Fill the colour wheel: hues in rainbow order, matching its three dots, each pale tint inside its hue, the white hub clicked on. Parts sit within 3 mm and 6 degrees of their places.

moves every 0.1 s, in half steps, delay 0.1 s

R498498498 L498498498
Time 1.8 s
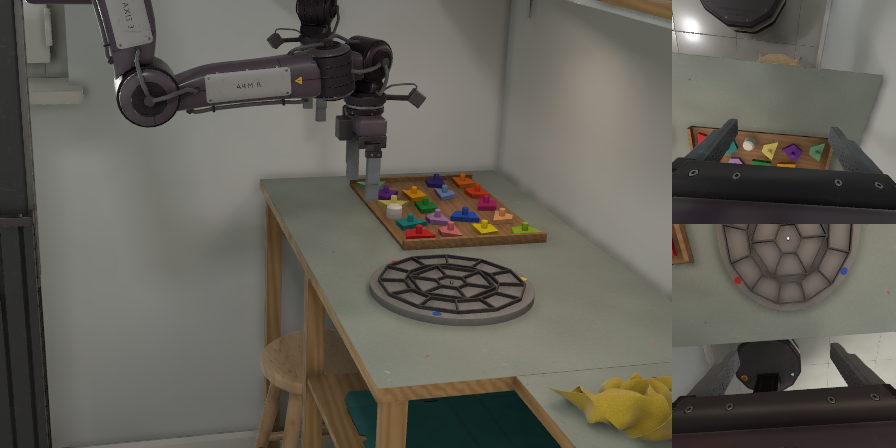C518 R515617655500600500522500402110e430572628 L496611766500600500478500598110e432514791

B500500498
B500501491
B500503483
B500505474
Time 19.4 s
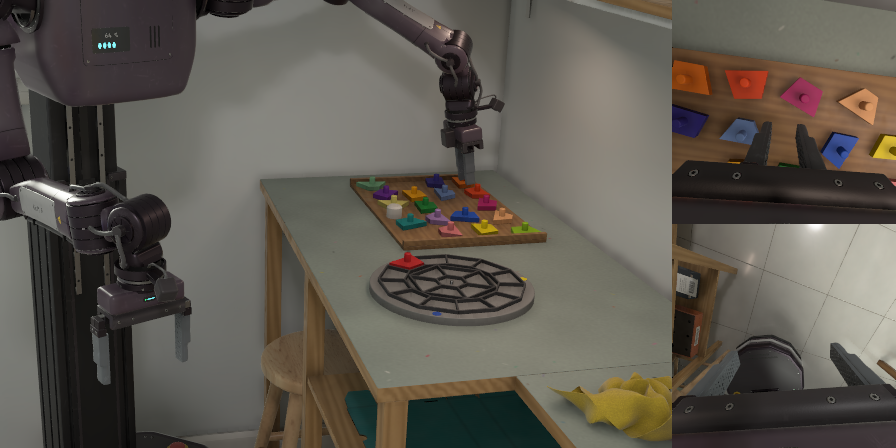C518 R436659572500600500420500441110e376613637 L581649779516599503524499403029e505540768

L526502566503500496500
L519506550
L510512532
L503512515
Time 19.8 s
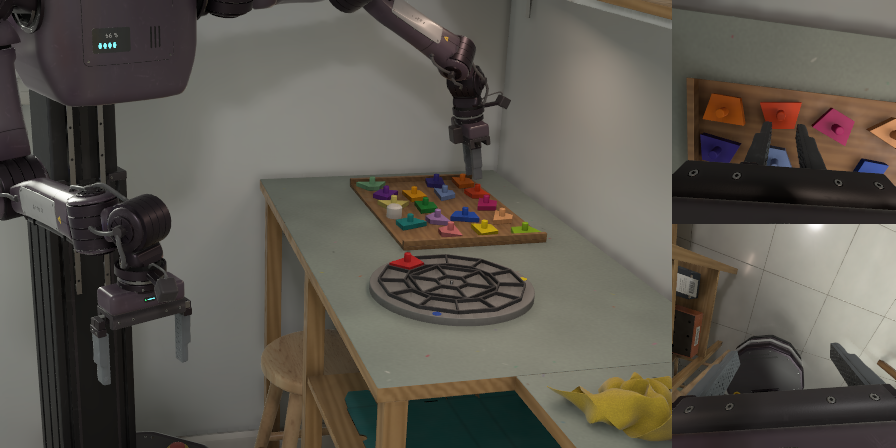C518 R436659572500600500420500441110e376613638 L587651792517598504523500403029e512543760

L497504506500500500500
hold
hold
hold
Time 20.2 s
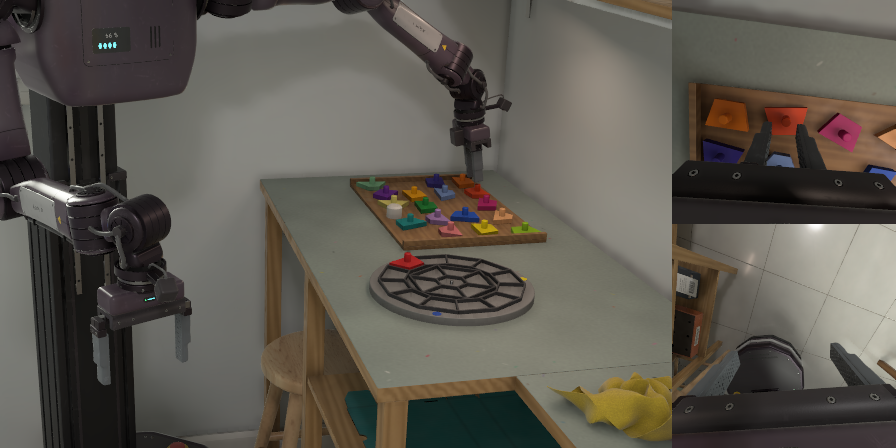C518 R436659572500600500420500441110e376613638 L588652794516599504523500403029e515544757

hold
hold
L494494497
L492494497
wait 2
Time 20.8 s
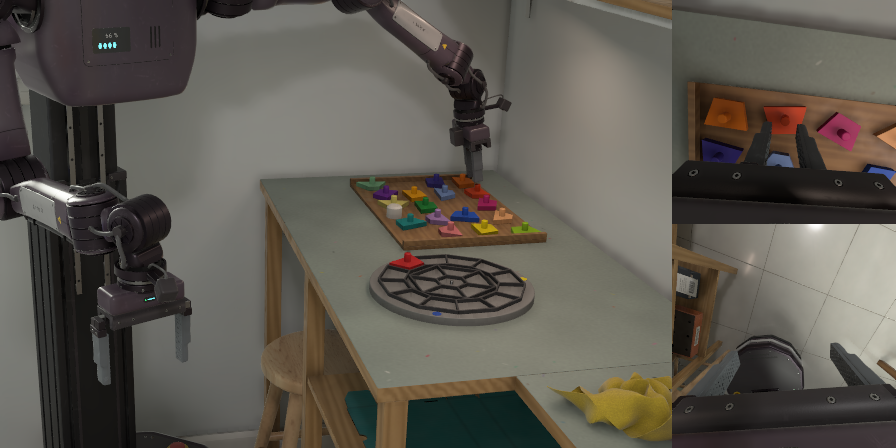C518 R436659572500600500420500441110e376613638 L588652793517599504523500403029e514544757

hold
L504504501500500498500
L510512502
L507518497
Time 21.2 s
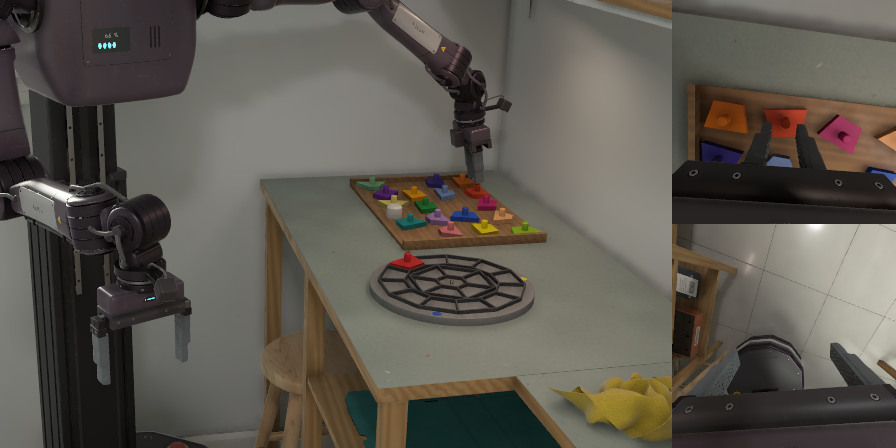C518 R436659572500600500420500441110e376613638 L589653794517598504523500403029e515545756

L501518496
L496516497
L494510499
L494504499500500500471
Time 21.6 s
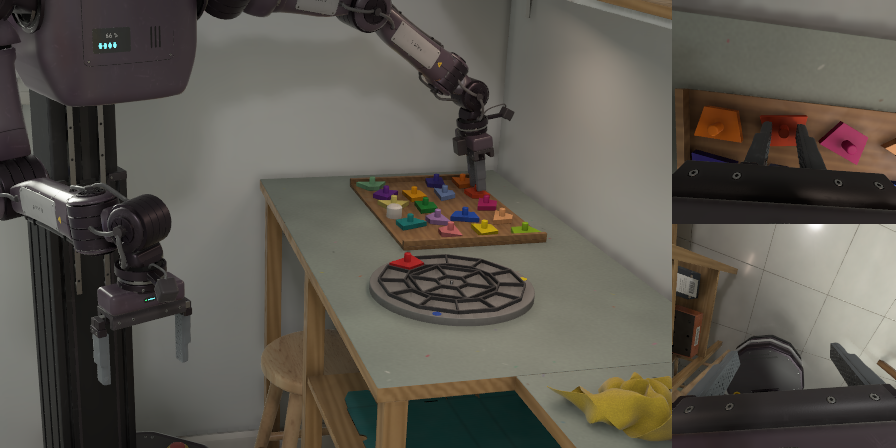C518 R436659572500600500420500441110e376613638 L590658794517598504523500403029e517552752

hold
hold
hold
hold
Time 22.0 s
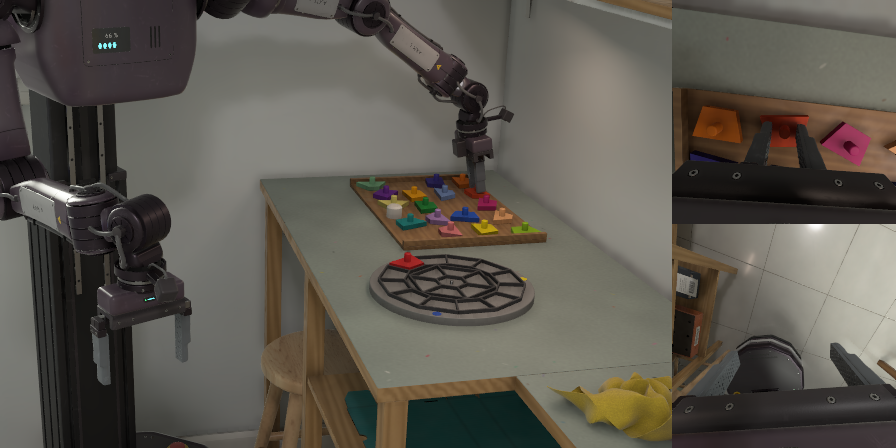C518 R436659572500600500420500441110e376613638 L590659794517599504523500403026e517554752

hold
hold
hold
L498490498
L500478498
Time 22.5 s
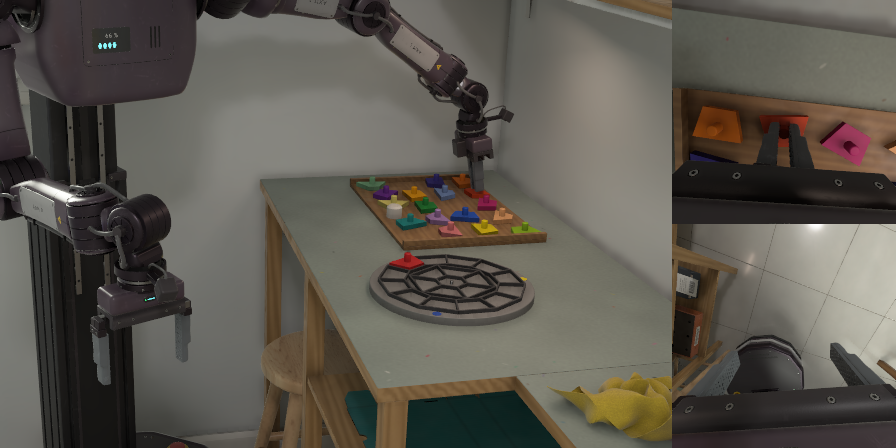C518 R436659572500600500420500441110e376613638 L590659794517599504523500403011e517554752

L498468500500500498500
L496466501
L491470494
L484474479500498500500
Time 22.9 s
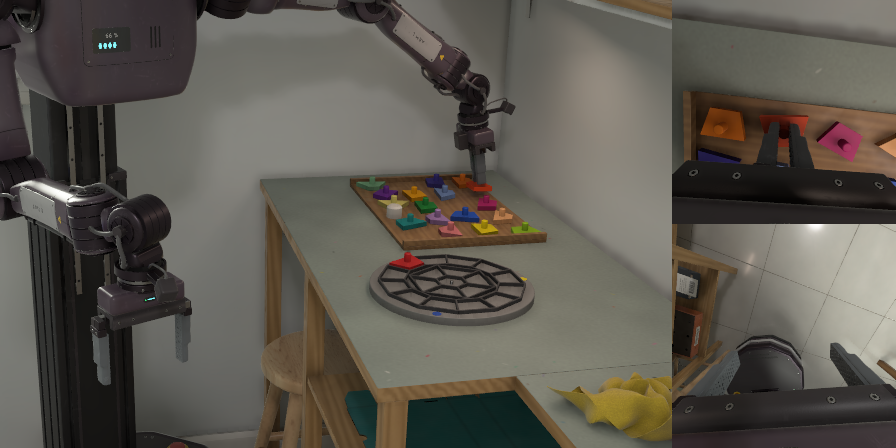C518 R436659572500600500420500441110e376613638 L591654794518598504523500403011e517547753

L482476468500498502500
L482474466
L481474462500498502500
L472484432500496502500e474482530
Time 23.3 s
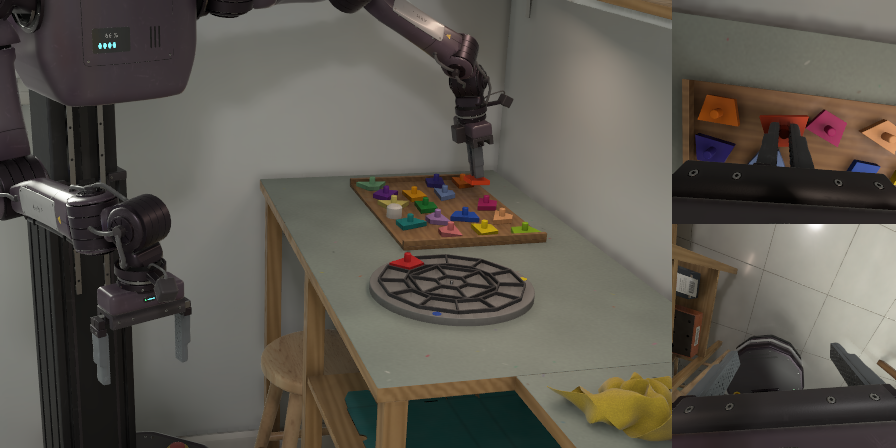C518 R436659572500600500420500441110e376613638 L588649789517598504524500403011e512543761

L463490402500494500500
L458492388500488500500
L458496386498480500500
L458500386500470502500
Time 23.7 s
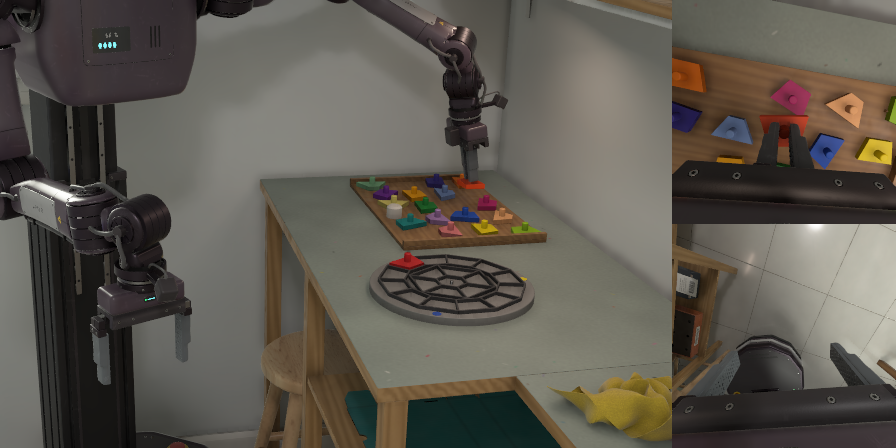C518 R436659572500600500420500441110e376613637 L581646769517598506530500405011e504539769

L458500386500462502500
L460498387500454500500
L458498388500446500500
L458498386500440500500
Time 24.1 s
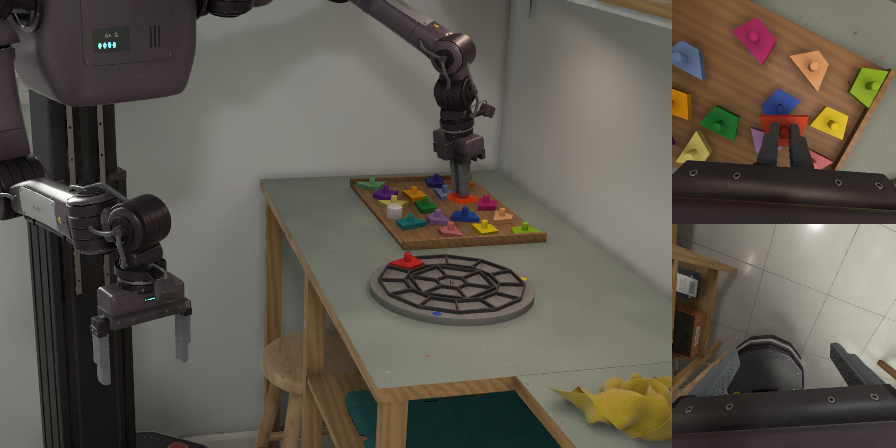C518 R436659572500600500420500441110e376613637 L572646744514598510556500417011e505540767

L458498388500438500500
L458498388500440500500
L458498388500440500500
L457498390500440500500
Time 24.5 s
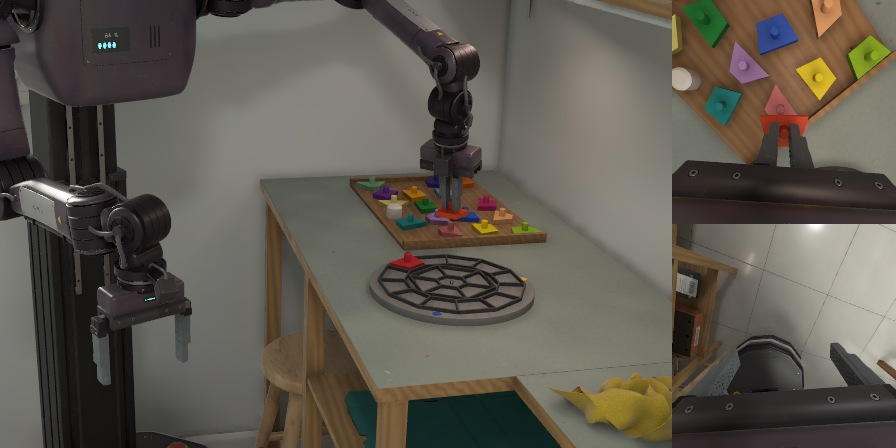C518 R436659572500600500420500441110e376613638 L563646719509598515587500450011e515541757

L459498393500440500500e546504419
L461500403500446502500e537500419
L469502415500454500500e528502426
L473512436500464500500e519506440
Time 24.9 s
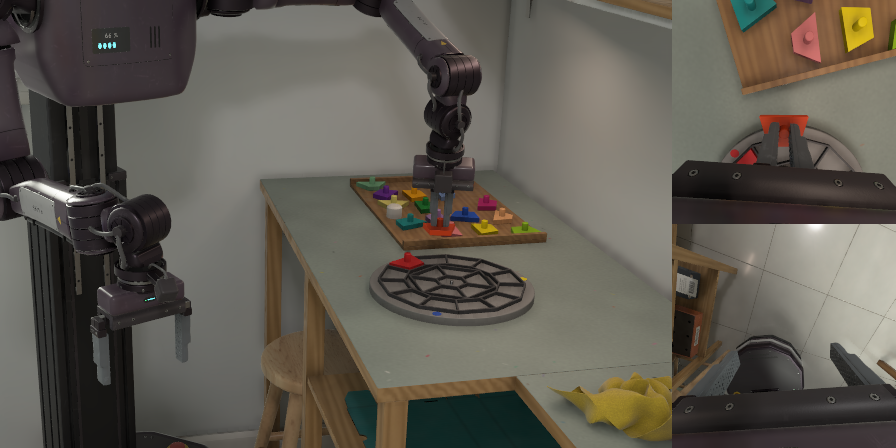C518 R436659572500600500420500441110e376613638 L554647695501598518600500492011e524543740

L480522454498474500500
L488526475498486500500
L495526495
L498516502
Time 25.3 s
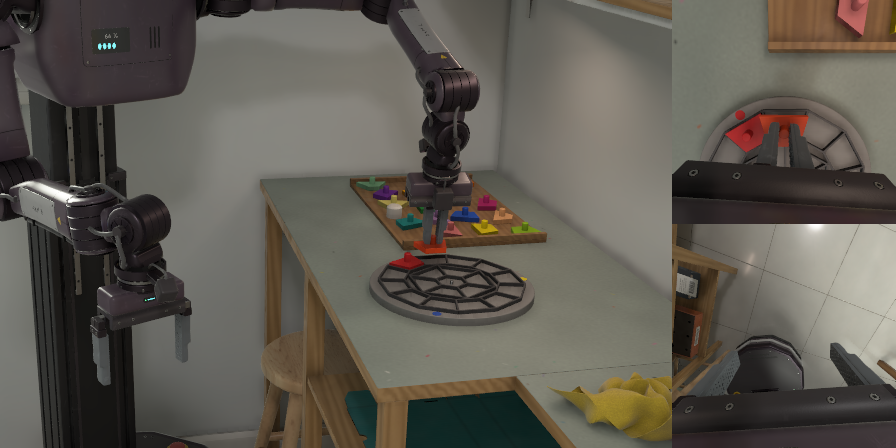C518 R436659572500600500420500441110e376614638 L550651684498598518599500512011e527544730

hold
hold
hold
hold
L500498502
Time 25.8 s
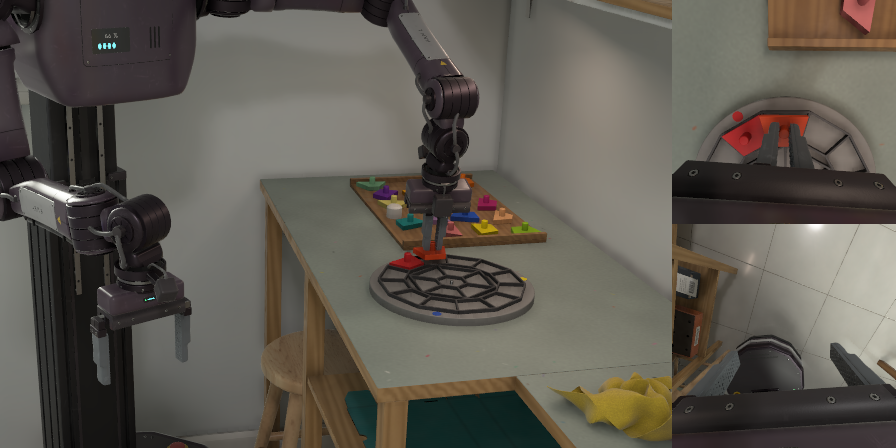C518 R436659572500600500420500441110e376614638 L550654684498598517599500512011e527545729

hold
hold
hold
L500504500
L500508500
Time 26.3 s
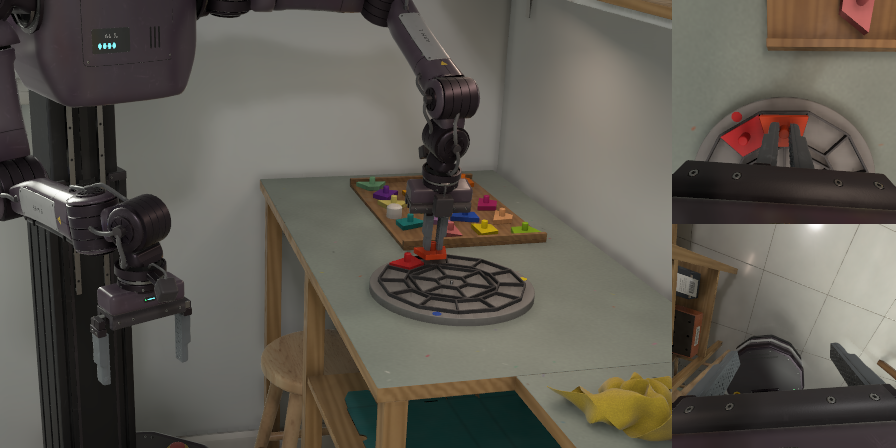C518 R436659572500600500420500441110e376614638 L551654684498598517599500512011e527545729

L498510502
L498508502
L498508500
L496506499
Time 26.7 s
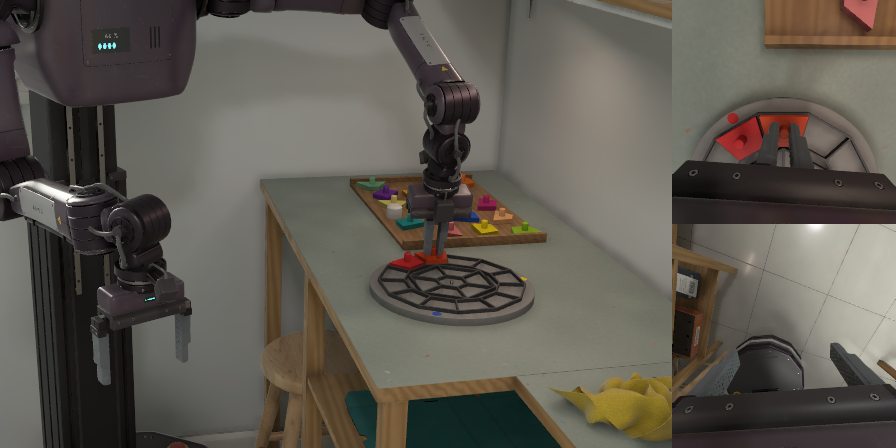C518 R436659572500600500420500441110e376614638 L551656684498598517599500512011e527546728

hold
hold
L498500502500498500517
hold
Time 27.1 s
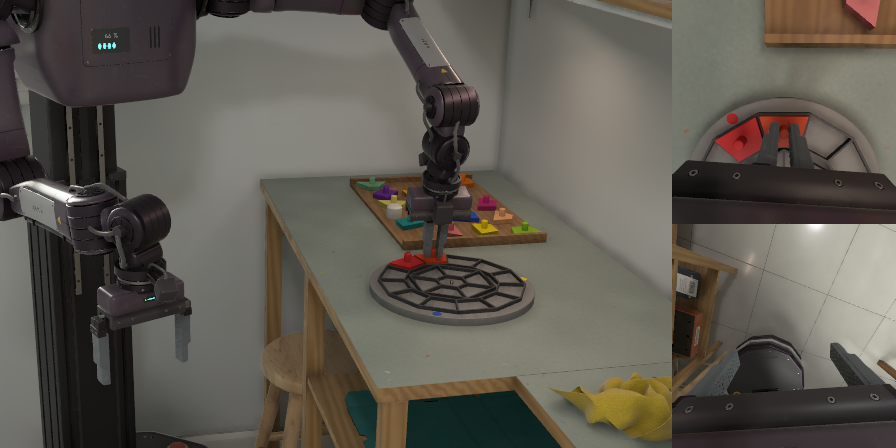C518 R436659572500600500420500441110e376614638 L551657684498598517599500513011e527546728

hold
hold
hold
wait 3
L498498500
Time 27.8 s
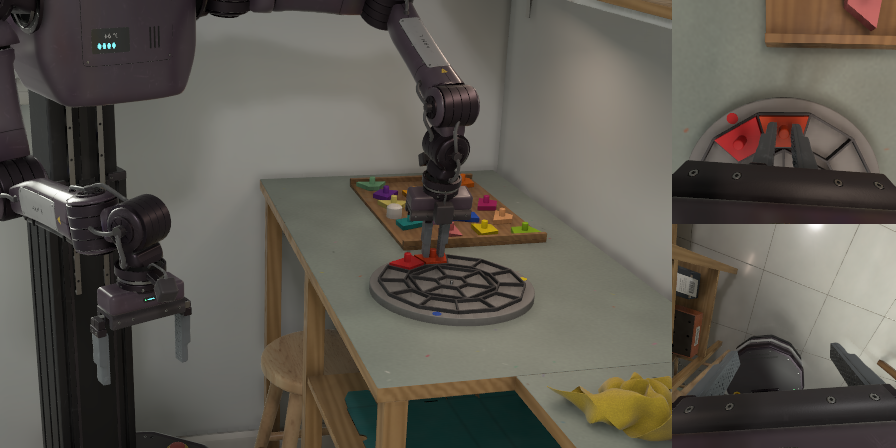C518 R436659572500600500420500441110e376614638 L551657684498599517599500513024e527546728

hold
L498484502500502500500
L497464504
L502456523502506500500
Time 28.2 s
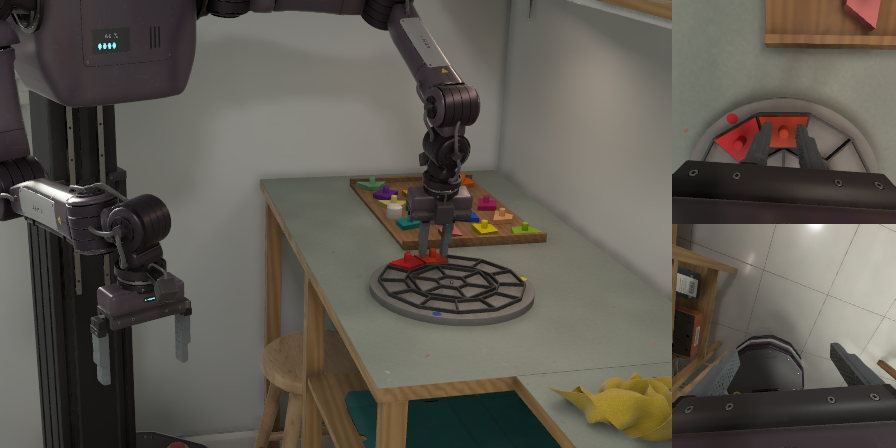C518 R436659572500600500420500441110e376614638 L551656684497598517599500513028e527546728

L510464555504512499500
L519478583504516499500
L521490604506520501500
L524496610506522501500
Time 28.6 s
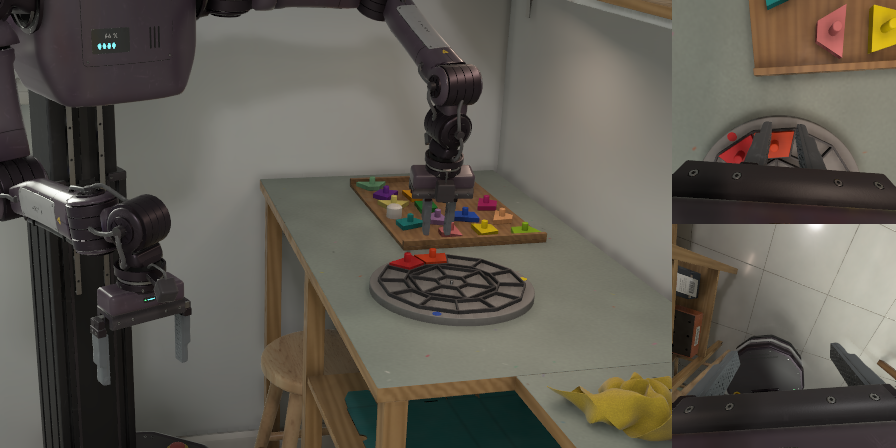C518 R436659572500600500420500441110e376614638 L554649695499598520600500505028e525543738

L526498613506522499500
L526498615507522497500
L524498614506522499500
L524498612506520499500
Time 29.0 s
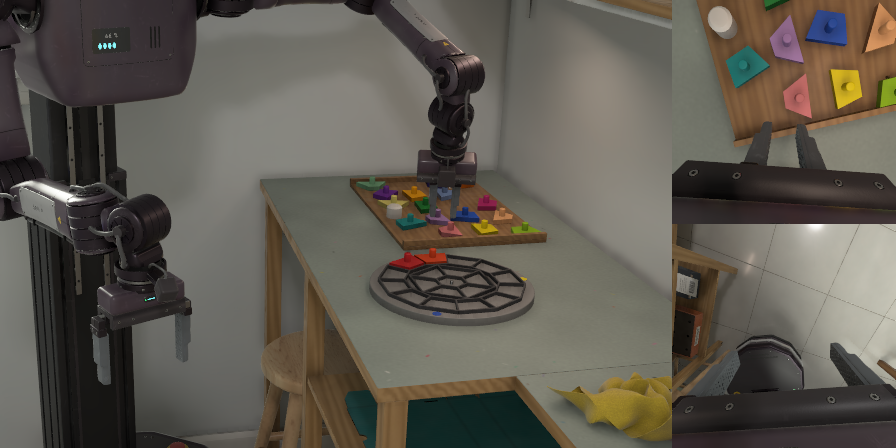C518 R436659572500600500420500441110e376614638 L560649720503597524599500487028e518542752

L526498613507520497500
L526498613507522497500e464498540
L526496615507522497500e465500536
L526496613507520497500e472498529
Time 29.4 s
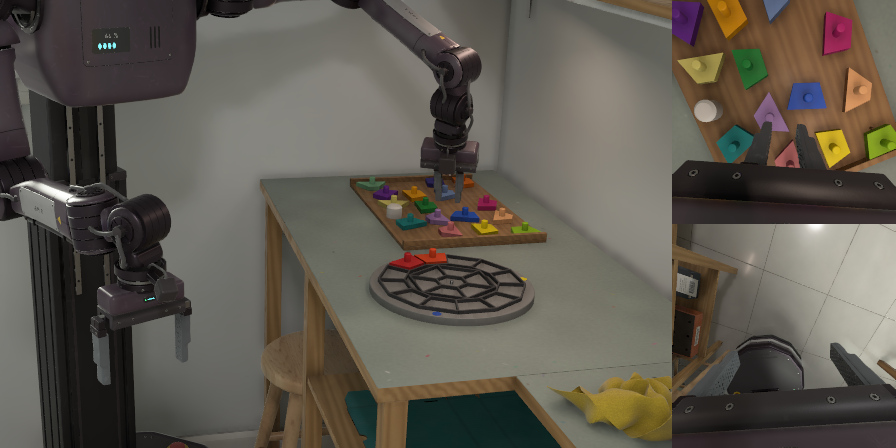C518 R436659572500600500420500441110e376614638 L566649746508596528596500471028e510541762

L524498612505518497500e478496520
L524498612504514499500e483496515
L526496613502510498500
L526496611500506498500
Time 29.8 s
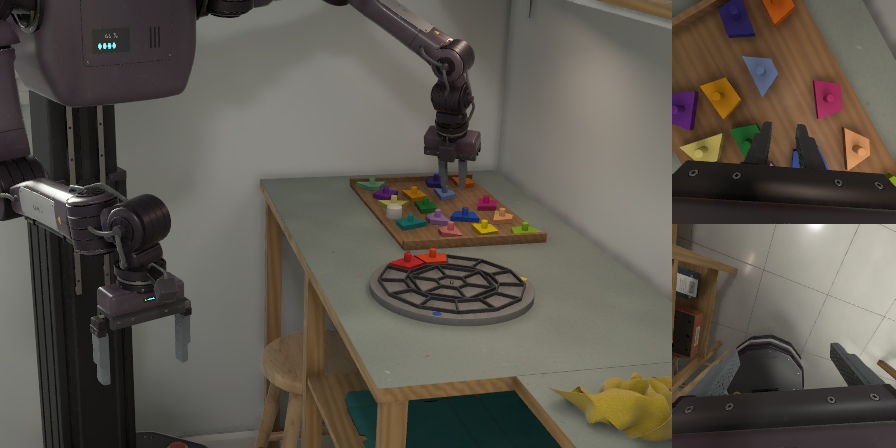C518 R436659572500600500420500441110e376614638 L572649771513594530591501459028e504541768

L522498610502504498500
L522498600
L520498589
L518498577500502498500
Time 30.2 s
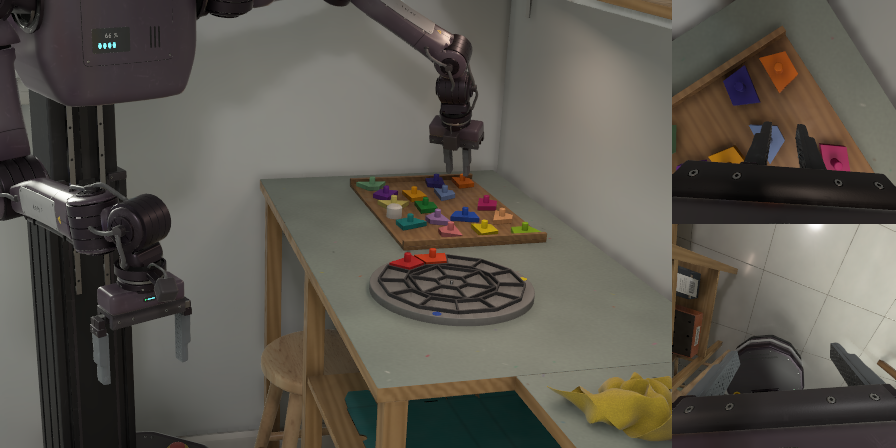C518 R436659572500600500420500441110e376614638 L578649796514594530590501456028e507541766

L515502564
L509506549
L505512529
L499512516
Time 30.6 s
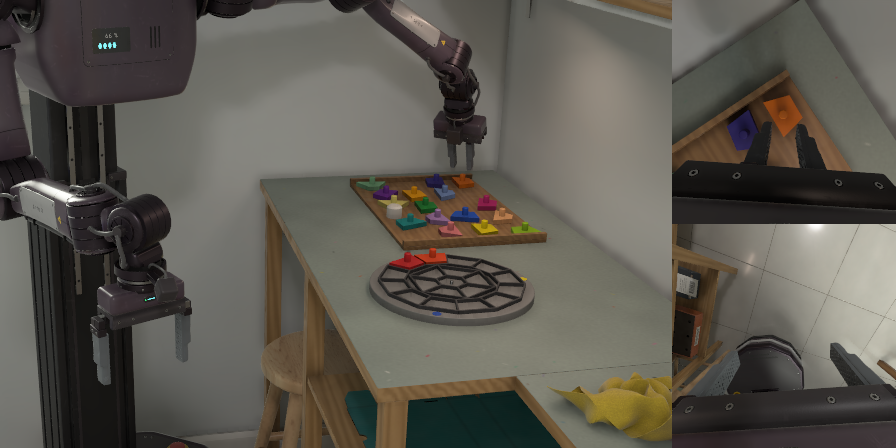C518 R436659572500600500420500441110e376614638 L583650810515594530589500455028e513544758

hold
hold
hold
hold
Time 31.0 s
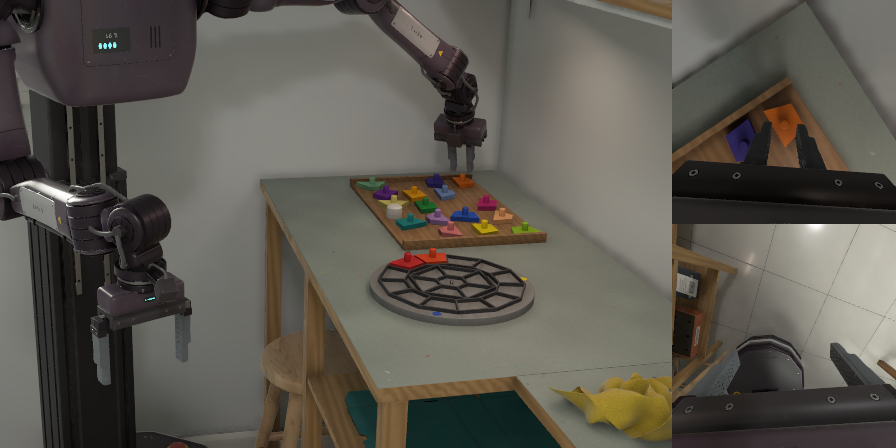C518 R436659572500600500420500441110e376614638 L583652812515594530589500455028e515545756

hold
hold
L494496497
hold
hold
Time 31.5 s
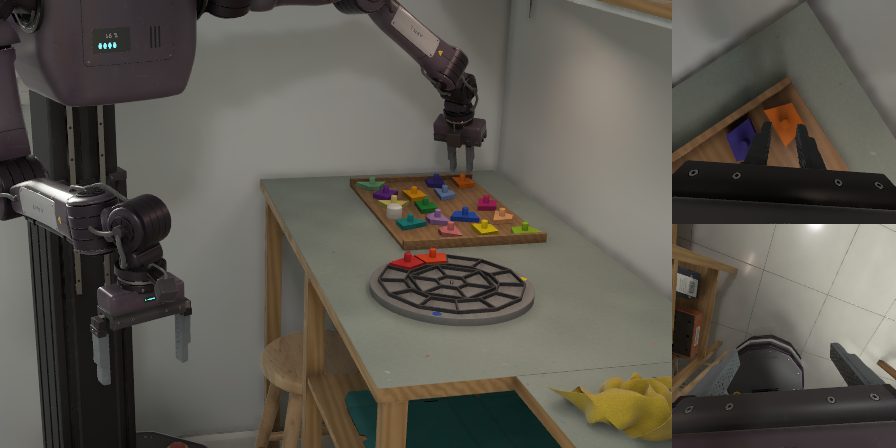C518 R436659572500600500420500441110e376614638 L583652812515594530589500455028e515545756

hold
L501506504500500498500
L506518509
L503522507
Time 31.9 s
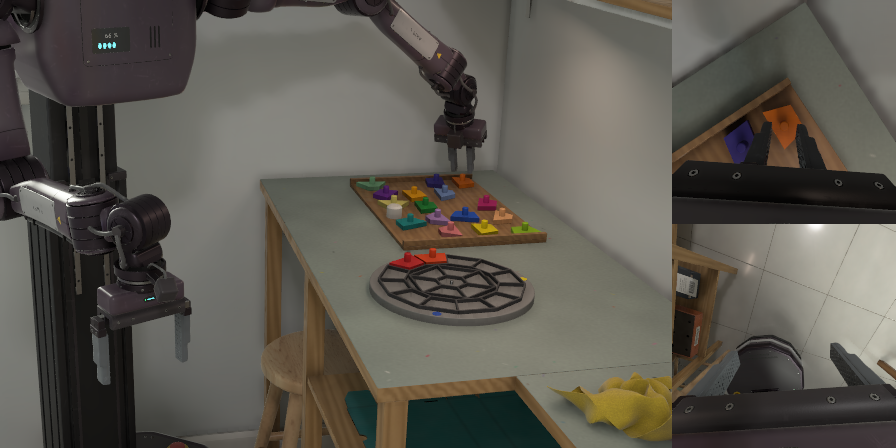C518 R436659572500600500420500441110e376613638 L584654813516594531589499455028e516546755

L497518504
L498510502500500500500
L496504501500500500471
hold
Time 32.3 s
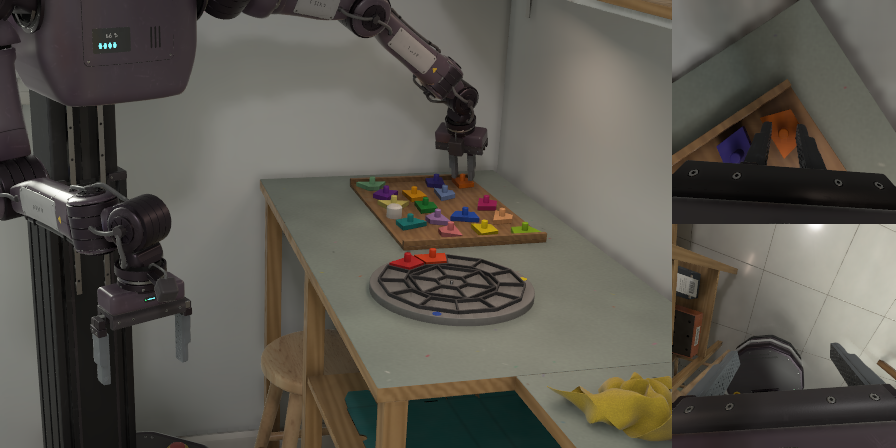C518 R436659572500600500420500441110e376614638 L584658814515594531589500455028e517554751

hold
hold
L496496499
hold
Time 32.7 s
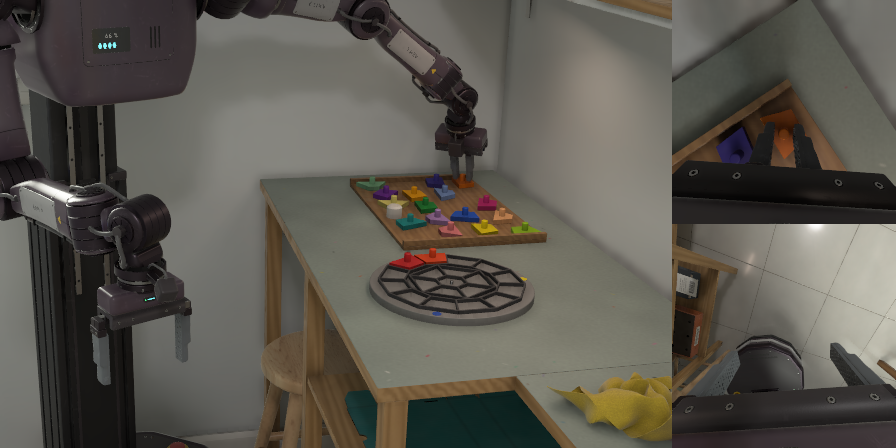C518 R436659572500600500420500441110e376614638 L584658814515594530589500455015e517555751

hold
hold
L496492499
L498474500
L498456500
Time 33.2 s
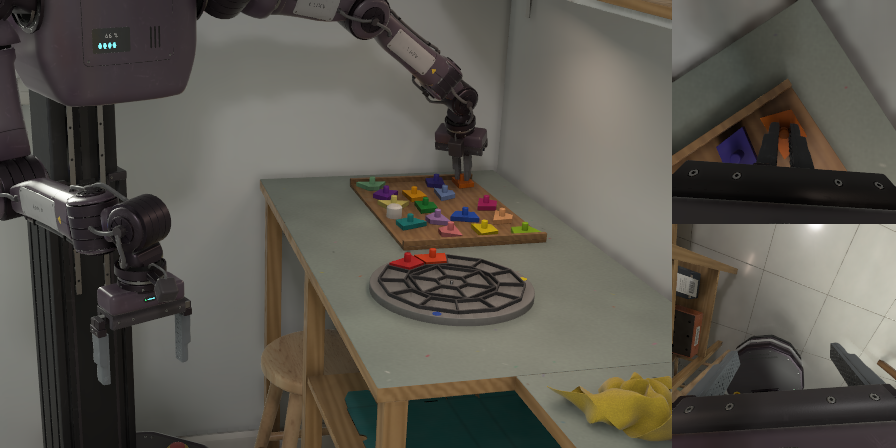C518 R436659572500600500420500441110e376614638 L584658814515594531589500455011e517555751

L493454482
L485462459500502500500
L481466439500504502500e467458549
Re500496498 L478476412499506504500e471460535
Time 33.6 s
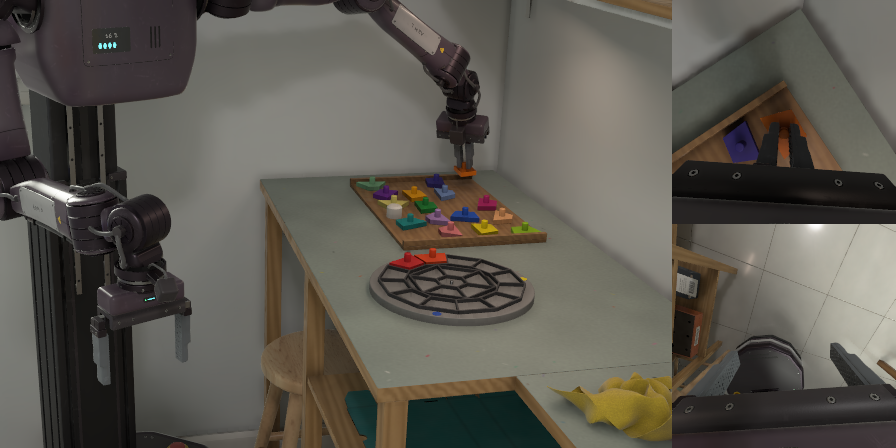C518 R436659572500600500420500441110e376613638 L584650811517594531589499455011e514544758

L479486392500508502500
L482494377500510500500
L483496375500510500500
L482498379500516500500
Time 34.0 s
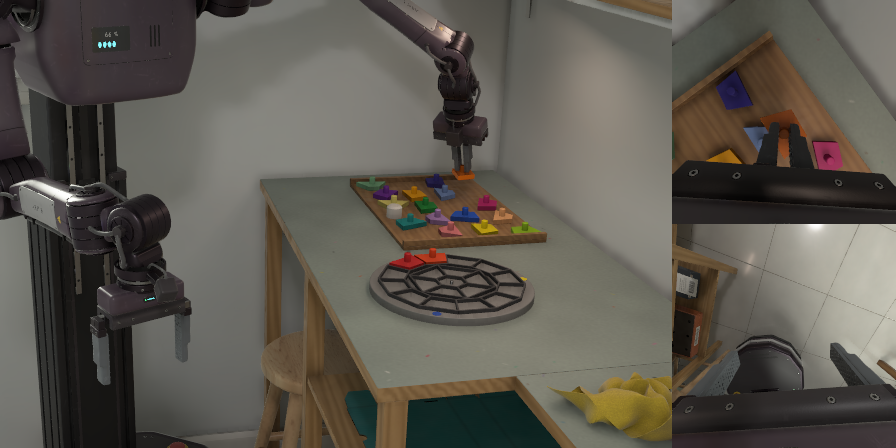C518 R436659572500600500420500441110e376613637 L580646788517594530586500449011e507536766

L482498379498526500500
R498498502 L480498378498540500500
L480498378500552500500
L480500376500562500500
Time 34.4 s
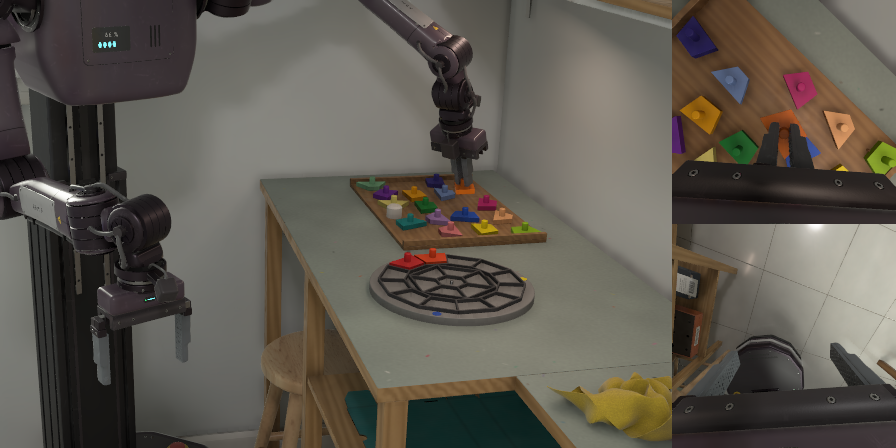C518 R436659572500600500420500441110e376613638 L576646761523594525574500432011e506535767

L482500377498570500500
L481498381498576500500
L481498383500580500500e505506495
L481498385500582500500e510512492
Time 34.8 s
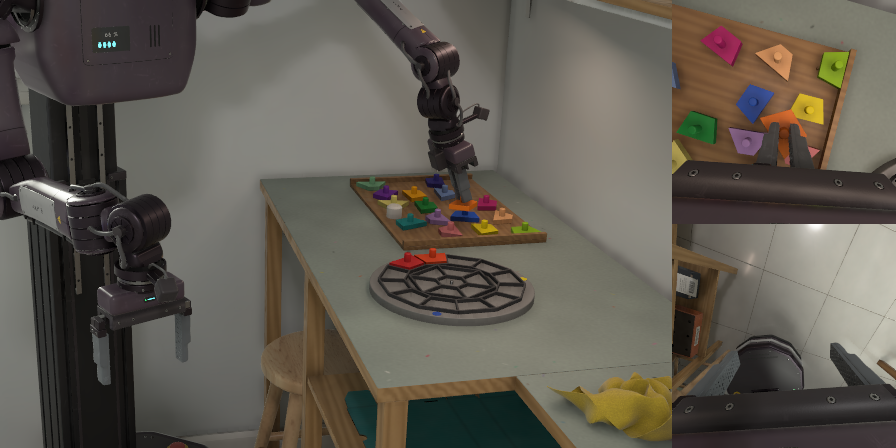C518 R436659572500600500420500441110e376613638 L572646733533594510529500404011e506534766

L481498385498582500500
L481498385498580500500
L480498388500578500500
L481498397500572500500
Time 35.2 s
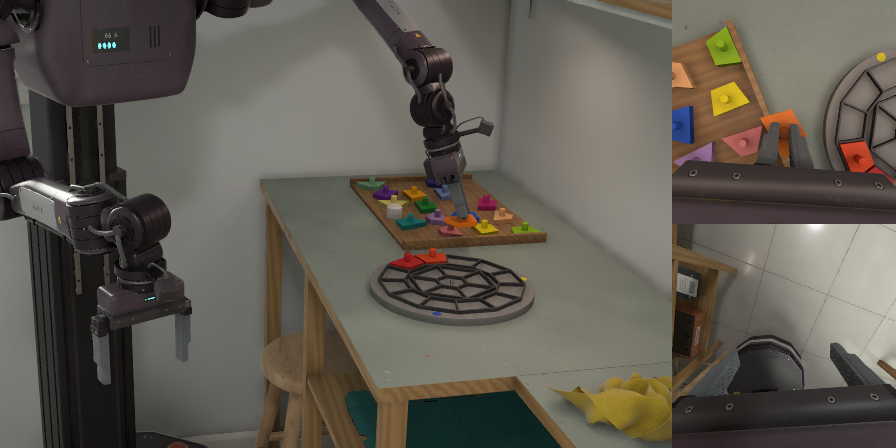C518 R436659572500600500420500441110e376613638 L568646707532594489467500406011e509536763

L482500409500566500500
L487508426498552500500
L490518443498538500500
L492524468500522500500
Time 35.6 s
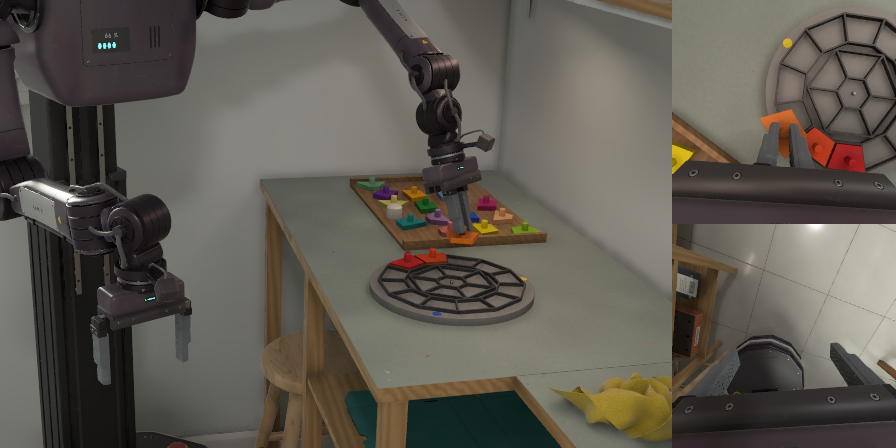C518 R436659572500600500420500441110e376613638 L565648687523594475426500433011e515540757

L496528491500508500500
L498520502
hold
hold
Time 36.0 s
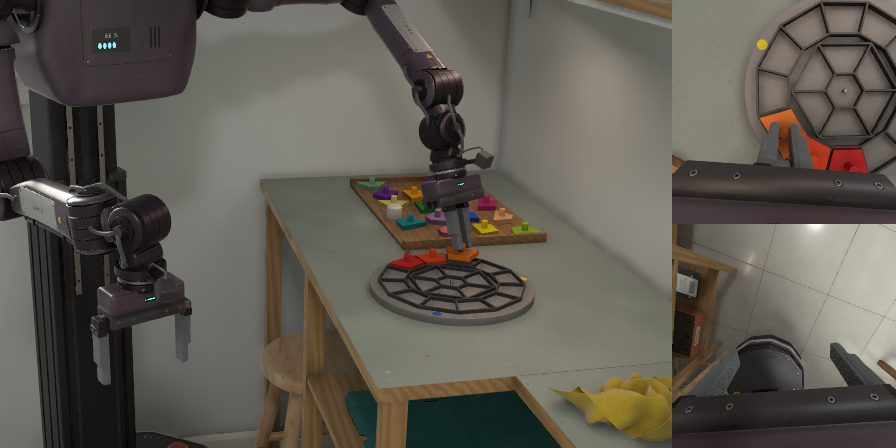C518 R436659572500600500420500441110e376613638 L565653683520594472420500441011e517543753

hold
hold
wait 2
L500498502
hold
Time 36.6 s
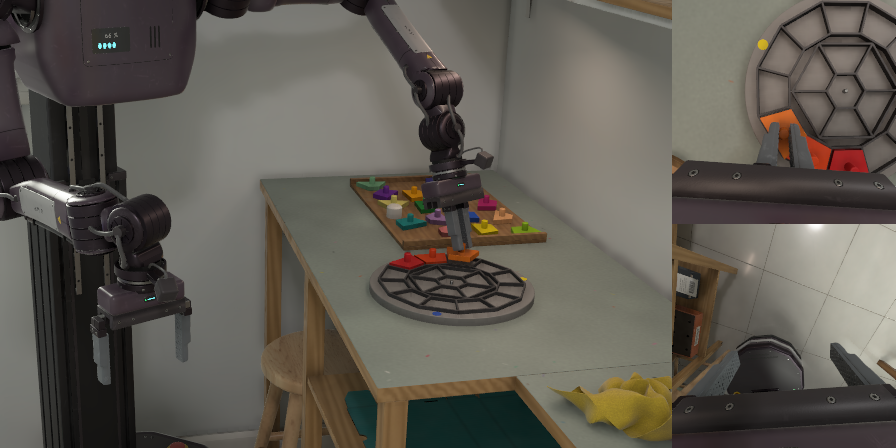C518 R436659572500600500420500441110e376613638 L565653683520594472420500440011e517543753

hold
L498502500
L498508500
L498510502
